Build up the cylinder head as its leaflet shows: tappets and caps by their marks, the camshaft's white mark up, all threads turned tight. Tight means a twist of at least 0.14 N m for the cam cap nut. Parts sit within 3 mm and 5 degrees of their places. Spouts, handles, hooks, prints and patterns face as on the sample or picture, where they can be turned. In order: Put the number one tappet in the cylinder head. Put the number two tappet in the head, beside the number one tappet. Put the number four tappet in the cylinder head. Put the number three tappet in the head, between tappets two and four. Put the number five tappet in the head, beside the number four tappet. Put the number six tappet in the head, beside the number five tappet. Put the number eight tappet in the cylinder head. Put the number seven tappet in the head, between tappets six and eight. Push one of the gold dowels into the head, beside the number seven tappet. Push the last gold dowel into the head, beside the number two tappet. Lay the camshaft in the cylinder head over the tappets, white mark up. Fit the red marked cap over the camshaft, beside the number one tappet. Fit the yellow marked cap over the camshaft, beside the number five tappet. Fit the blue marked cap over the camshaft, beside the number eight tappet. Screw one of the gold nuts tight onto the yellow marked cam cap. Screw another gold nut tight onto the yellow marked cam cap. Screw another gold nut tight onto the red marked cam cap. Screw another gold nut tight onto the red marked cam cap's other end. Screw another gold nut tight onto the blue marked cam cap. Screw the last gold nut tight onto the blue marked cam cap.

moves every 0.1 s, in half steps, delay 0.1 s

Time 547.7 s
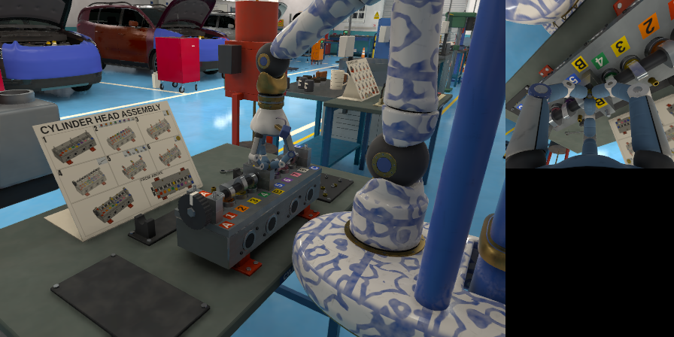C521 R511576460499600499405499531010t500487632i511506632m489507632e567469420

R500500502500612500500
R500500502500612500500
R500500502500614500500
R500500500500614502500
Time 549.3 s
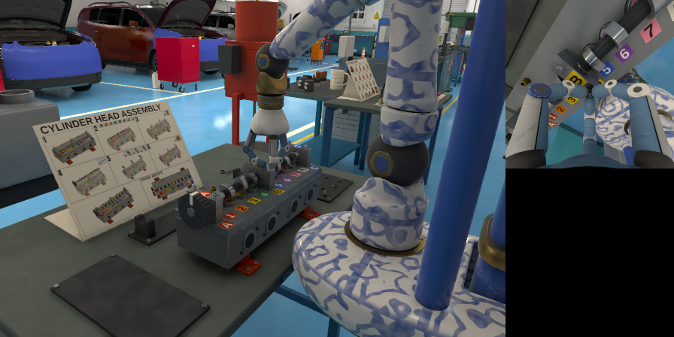C521 R511576460500600499592500461010t500487632i511506632m489506632e566469420

R500500500500416500500t500498500i502501500m498501500
R500500500500392500500t500497500i502501500m498501500
R500500500500386500500i502501500
R500500500500386498500
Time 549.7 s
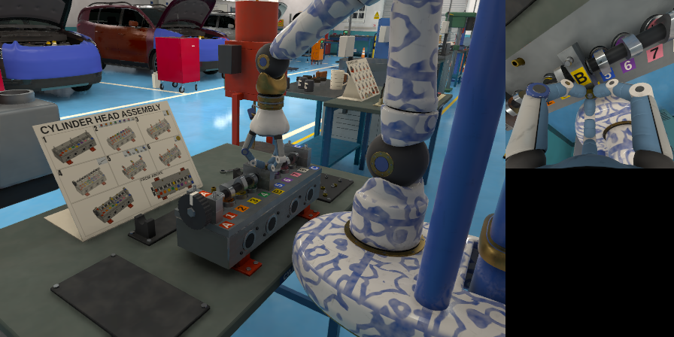C521 R511576460499600499600501506015t500485632i513507632m487508632e566469420

R500500500500386498500i501501500m499501500
R500500502500386500500
R502500502500386500500
R500498500500386500500
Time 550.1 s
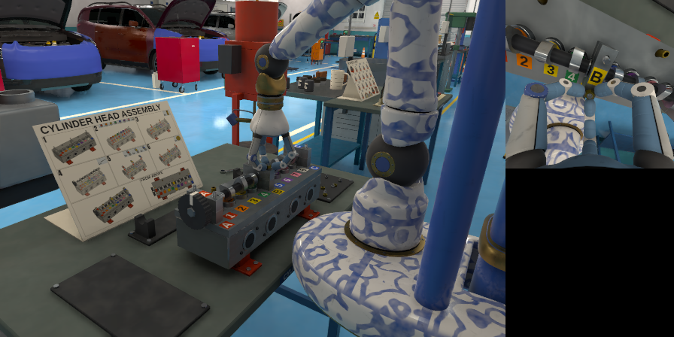C521 R511577460500600500562500578018t500483632i515508632m485508632e566469420

R500498498500386500500
R500500500500386500500
R500500500500388500500
R500500500500386498500
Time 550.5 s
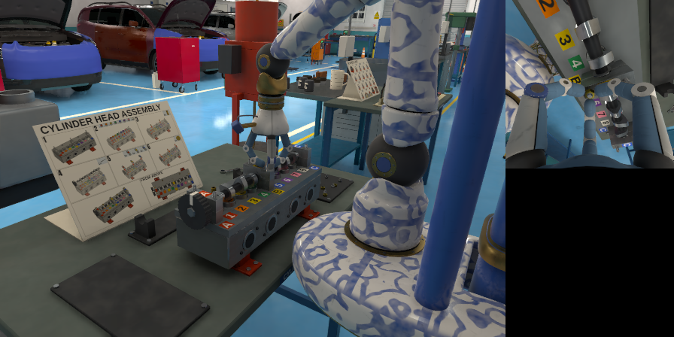C521 R511576460499600500484500599018t500483632i515508632m485509632e567469420

R500500500500386498500
R500500500500386498500
R500500500498388500500
R500500500498388500500
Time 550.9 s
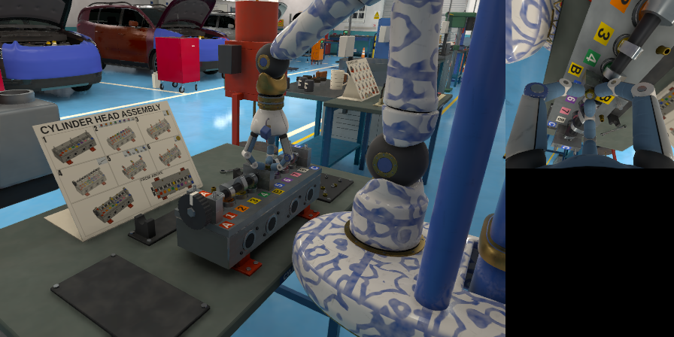C521 R511576460500600500416500554018t500483632i515508632m485509632e567469420

R500500500500386500500
R500500500502386500500
R500500500500388500500
R500498500500388498500
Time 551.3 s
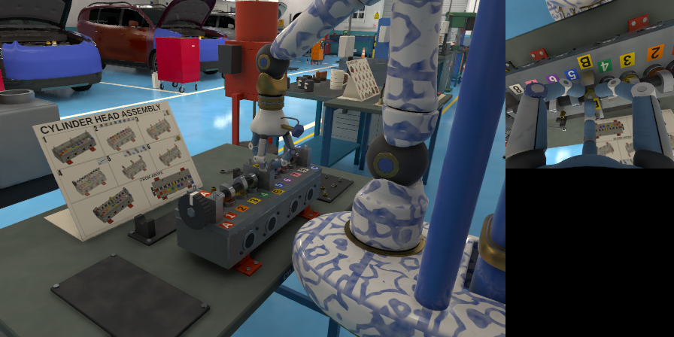C521 R511577460499600499403499474018t500483632i515508632m485509632e567469421

R500498500500386498500
R500500500500386500500
R500500502500386500500
R500500500500388500500
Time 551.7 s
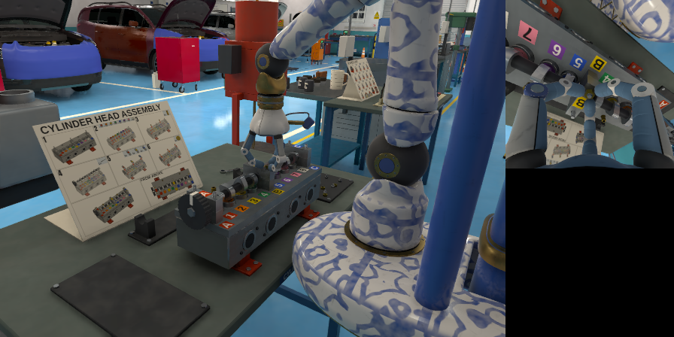C521 R511576460500600499454499411018t500483632i515508632m485509632e566469421

R500500500500386500500
R500500500500386500500
R500500500500394500500t500503500i498499500m502499500
R500500500500424500500t500505500i496498500m504498500
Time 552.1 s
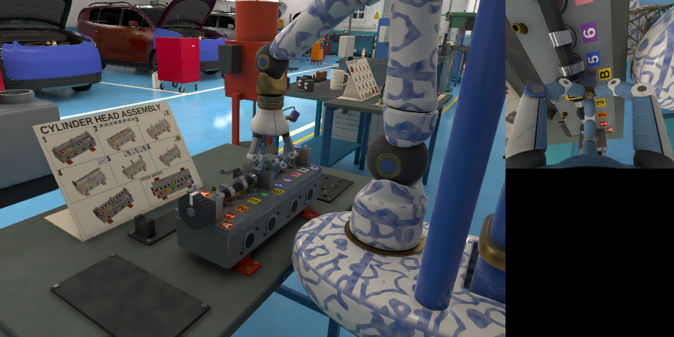C521 R511576460500600499535499406018t500483632i515508632m485509632e567469421

R500500500500458500500
R500500500500484500500t500504500i496498500m504497500
Rt500499500i499499500m501499500
Rt500502498i496497497m505497497
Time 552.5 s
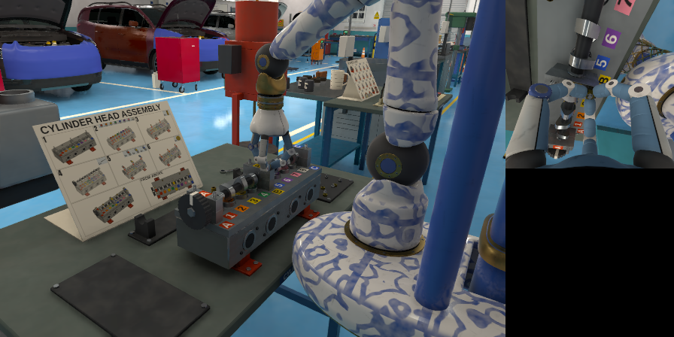C521 R511577460500600499567499426011t500487633i512507633m488507633e566469421

Rt500506495i492495493m508495493
R500500500500508500500t500508495i490494492m510494492
R500498500500546500500
R500498500500588500500t500506496
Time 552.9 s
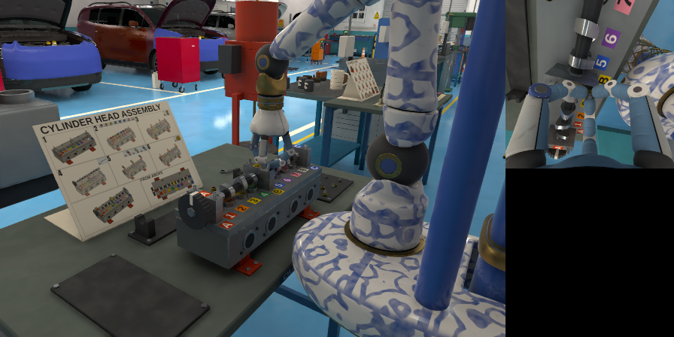C521 R511577460500600499565499424009t500488631i510506632m489506632e567469421

R500498500500610500500
R500498500500614500500
R500498500500614500500
R500498500500612500500
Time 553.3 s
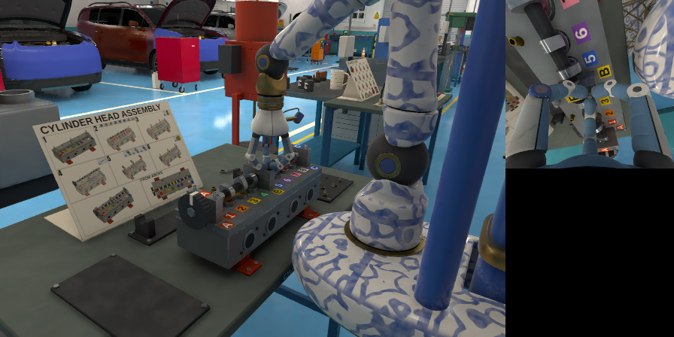C521 R511577460500600499499499400008t500488631i511505632m490506632e566469421

R500498500500612500500
R500498500500614500500
R500498500500614500500
R500498500500614500500
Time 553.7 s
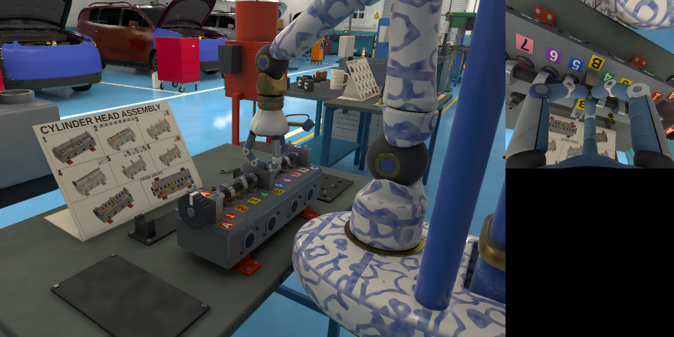C521 R511577460500600499425499434008t500488631i511505632m490506632e566469421

R500498500500614500500
R500498500500614500500
R500498500500614500500
R500498500500614500500
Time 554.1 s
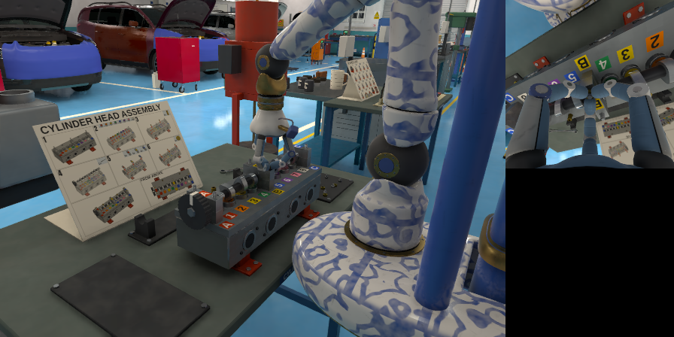C521 R511577460500600499401500510008t500488631i511505632m490506632e566469421

R500498500500614500500
R500498500500614500500
R500498500502612500500
R500498500502614500500
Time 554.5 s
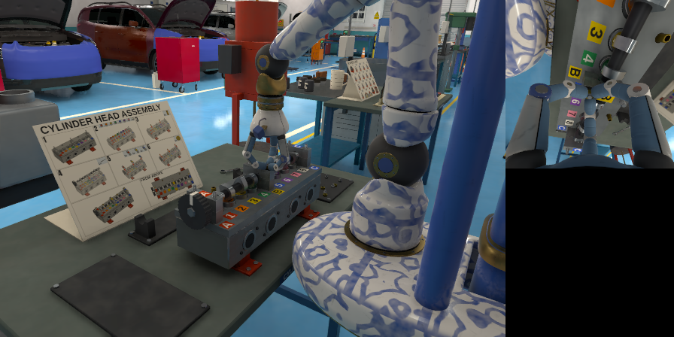C521 R511577460500600499441501581008t500488631i511505632m490506632e566469421

R500498500500614502500
R500498500500614502500
R500498500500614500500
R500498500500612500500
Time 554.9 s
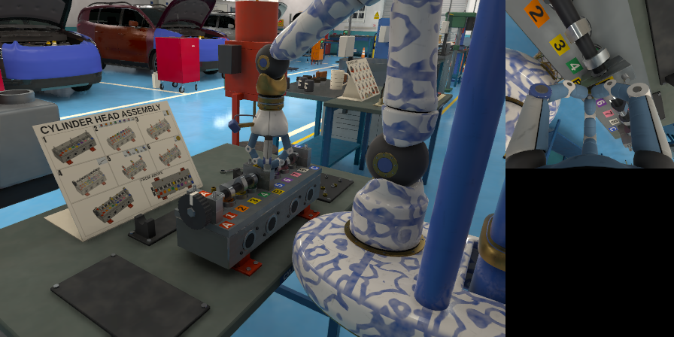C521 R511577460500600499521501598008t500488631i511505632m490506632e566469421

R500498500500614500500i490497494m507493494
R500498500502614500500
R500498500502614500500
R500498500500614502500
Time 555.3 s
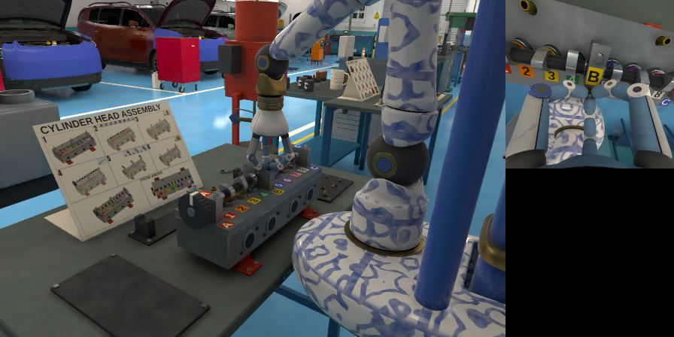C521 R511577460500600499586500551008t500488631i510506632m489506632e566469421

R500498500500614502500
R500498500500608500500t500505497i493497495m506496495
R500498500500576500500t500502499i498499499m502498499
Rt500499500i501500500m499500500
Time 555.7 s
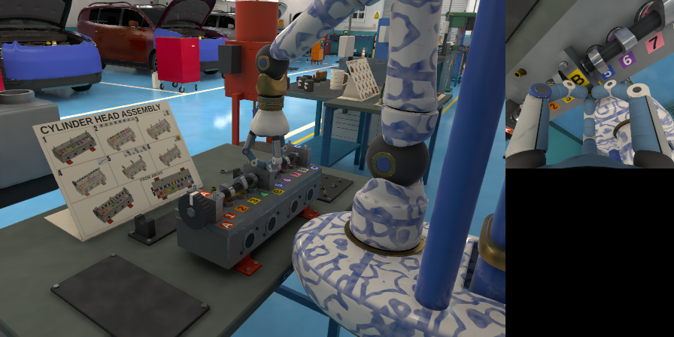C521 R511577460500600500596500471008t500488632i510506632m489506632e566469421

R500498500500468500500t500498500i501501500m499500500
R500498500500416498500i501501499m499501499
R500500500500392498500t500498499i501501499m498501499
R500500500500388500500t500498499i502501499
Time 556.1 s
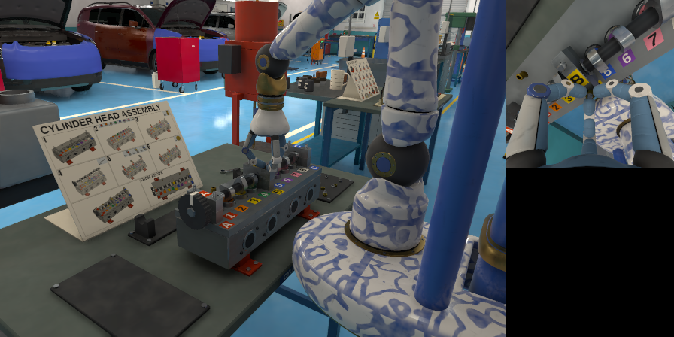C521 R511577460500600499599500486013t500486632i512507632m487506632e566469420

R502500500500386500500t500498500m499501500
R502500500500386500500i501501500
R500500500500386500500t500499501i501500501m499501501
R500500500500386500500i501500501
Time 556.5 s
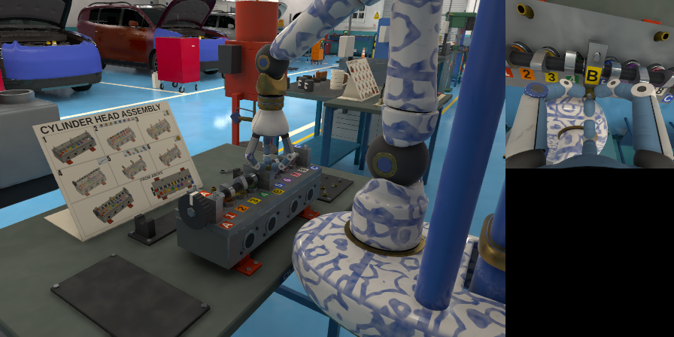C521 R511577460500600500577500563016t500484631i514508631m486507632e566469420

R500500500500386500500
R500498500500388498500
R500498500500386498500
R500500500498386500500
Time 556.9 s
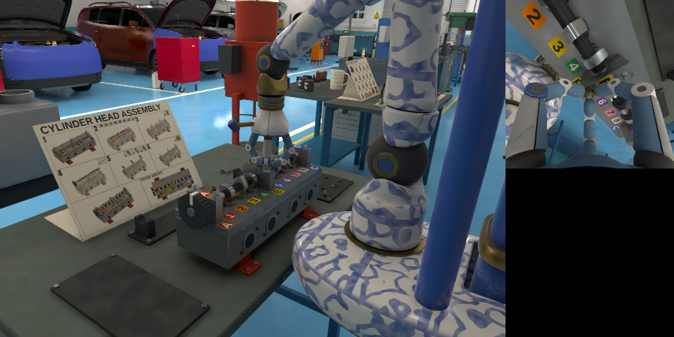C521 R511577460500600500505500600018t500483632i514508632m485508632e567469420

R500500500498386500500
R500500502500386500500
R500500500500386500500
R500500500500386498500
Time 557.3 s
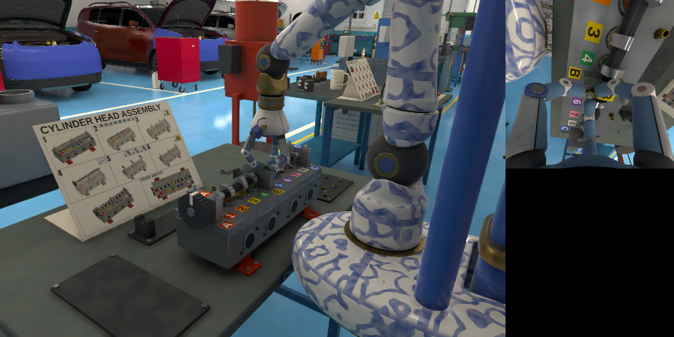C521 R511577460499600499429500571018t500483632i514508632m485508632e567469421

R500500500500388498500
R500500500500388500500
R500500500500386500500
R500498500500386500500
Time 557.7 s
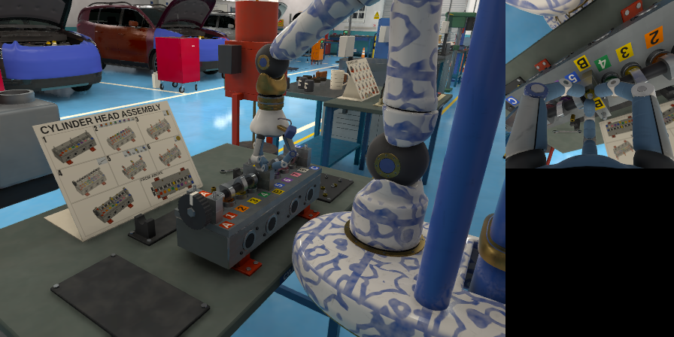C521 R511577460500600499400500495018t500483632i514508632m485508632e567469421

R500498500500388500500
R500500500500388500500
R500500500500386500500
R500500500500386500500
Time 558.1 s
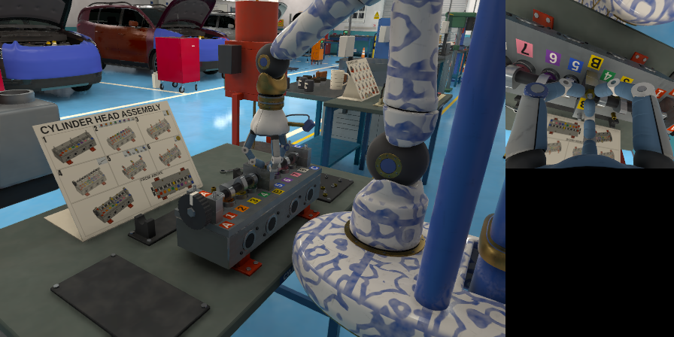C521 R511577460500600499436499423018t500483632i514508632m485508632e567469421

R500500500500386500500
R500500500500386500500
R500500500500386500500
R500498500500392500500t500503500i498499500m502499500
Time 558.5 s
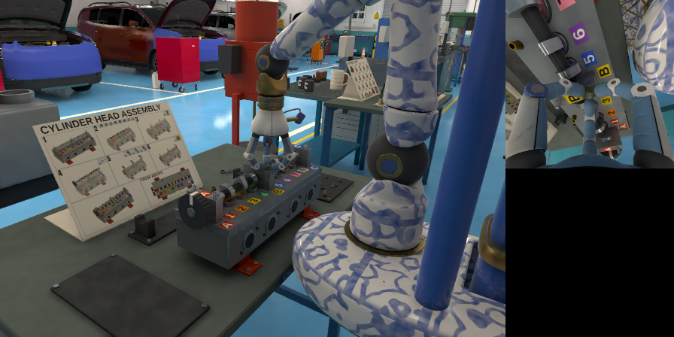C521 R511577460500600499515499401018t500483632i514508632m485508632e567469421

R500498500500426500500t500505500i496498500m504498500
R500500500500460500500m504498500
R500500500500484500500t500499500i496498500m504498500
Rt500501499i498499499m502499499
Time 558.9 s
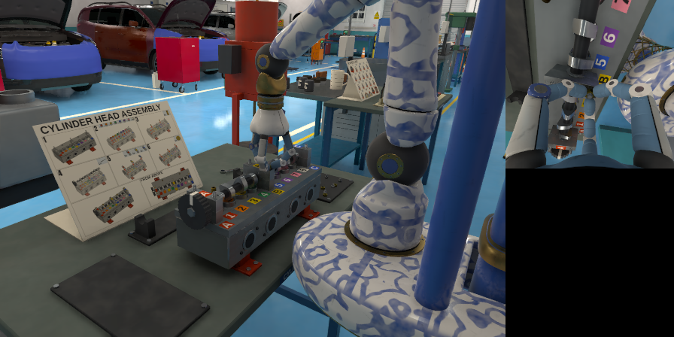C521 R511577460500600499566499424012t500487633i512507633m488507633e567469421

Rt500504497i495497496m506497495
Rt500508495i491495492m509495492
R500500500500508500500t500505497i494496495m507496495
R500500500502546500500
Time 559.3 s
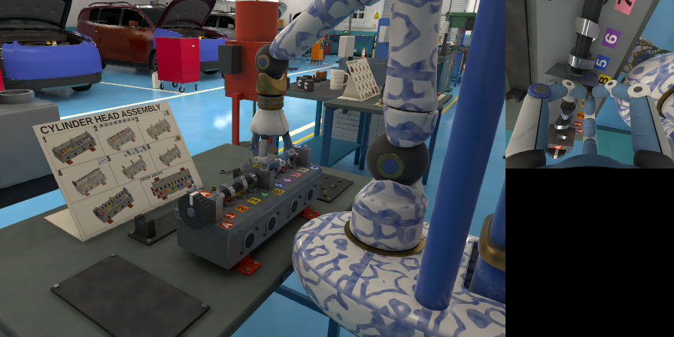C521 R511577460500600499567499425010t500487632i511506632m489506632e567469421

R500500500502588500500
R500500500500608500500
R500500502500614500500t500506497i493495495m508496495
R500500502500614500500t500506496i492495494m509495494
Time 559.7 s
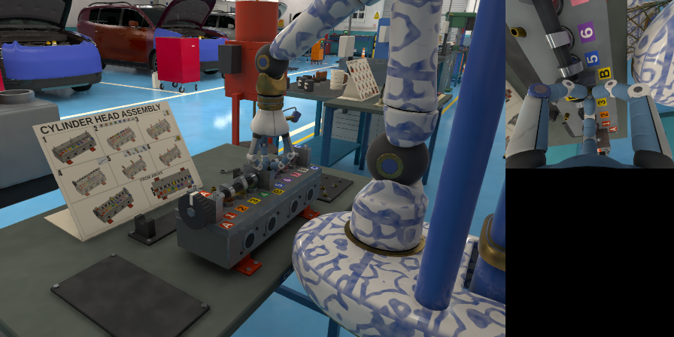C521 R511577460500600499510499400010t500487632i511506632m489506632e567469421

R500500500500614502500t500507496i491494493m509494493
R500500500500614502500
R500500500500614500500
R500500500498612500500
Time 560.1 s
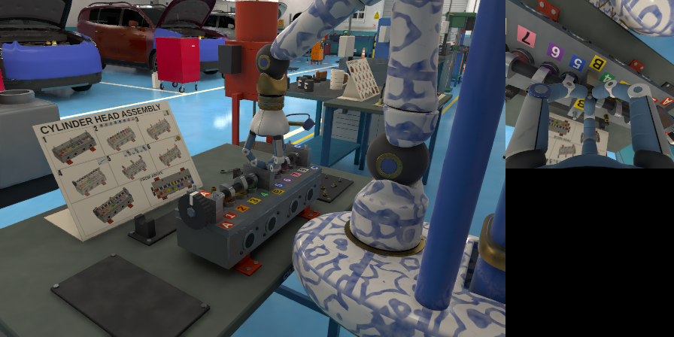C521 R511577460500600500432499426010t500488632i511507632m489506632e567469421

R500500502500614500500
R500500502500614500500
R500500500500614500500
R500500500500612500500
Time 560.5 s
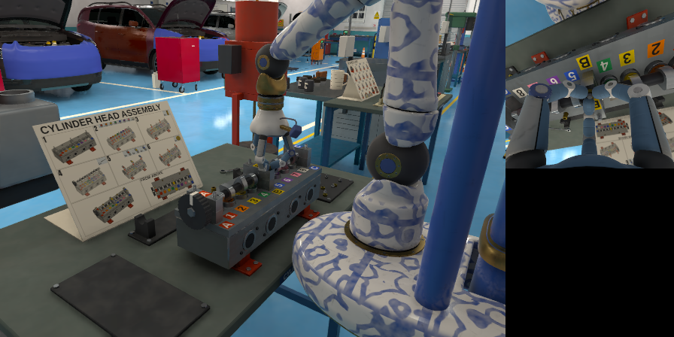C521 R511577460500600499400500500009t500488632i510507632m489505632e567469421

R500498502500614500500
R500498502500614502500
R500500500500614502500t500506496m510497493
R500500500500614500500
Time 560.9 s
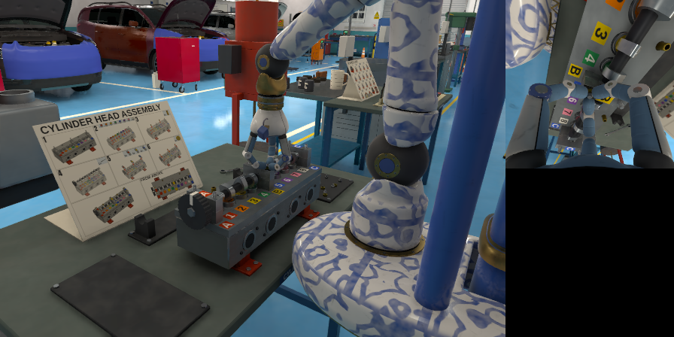C521 R511577460500600500433500574009t500488632i510507631m489505632e567469421

R500500500500614500500
R500500500500614502500i493493494
R500500500500612502500
R500500500500614500500
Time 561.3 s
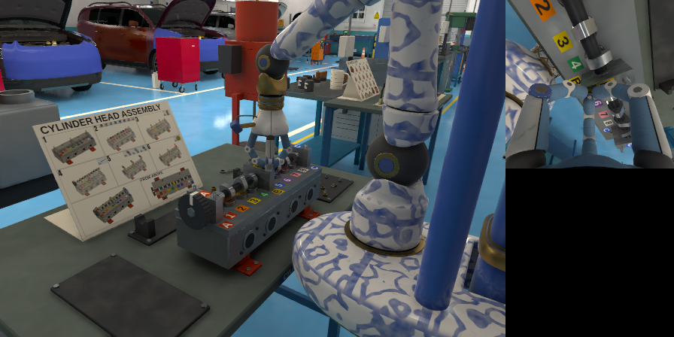C521 R511577460499600500510500599009t500488632i510507631m489505631e567469421

R500500500500614500500
R500500500500614500500
R500500500500612500500
R500498500500612500500
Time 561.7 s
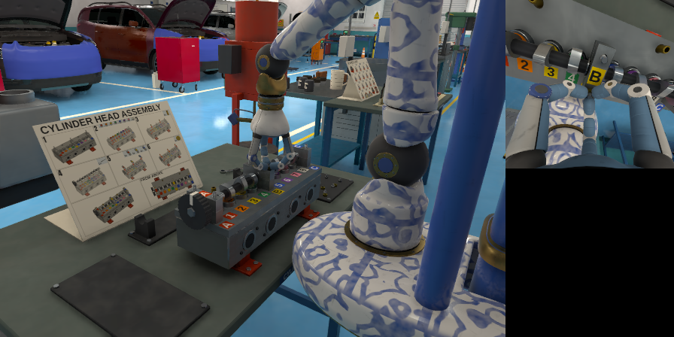C521 R511577460500600499580500559009t500488632i510506631m489505631e566469421

R500498500500614500500
R500500500500614500500
R500500500500608500500t500505497i494495495m507497496
R500500500502576500500t500502499i498498499m502499499
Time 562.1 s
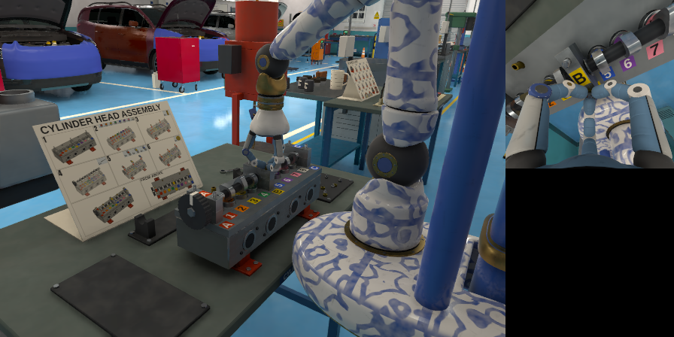C521 R511577460500600499598500481009t500488632i511506631m489505631e566469421

Rt500499500i501500500m499500500
R500500502500470500500t500498500i501501500m499501500
R500500502500416500500t500498500i502501500m498501500
R500500500500392500500t500497500i503502500m498502500
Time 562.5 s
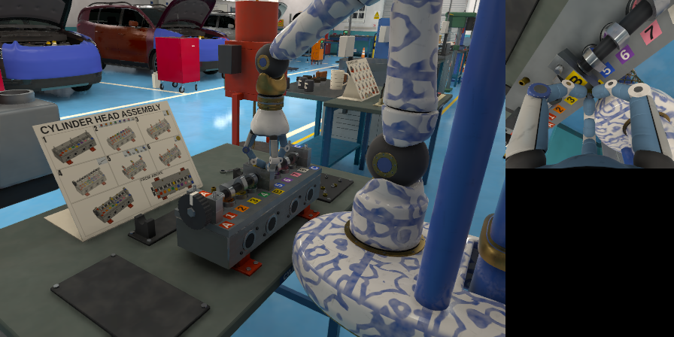C521 R511577461500600500597500475011t500486632i511507632m488506632e566469421

R500500500500388500500m498501500
R500500500500388500500
R500500500500386500500t500499500m499501500
R500500500500386500500i501500501m499501501
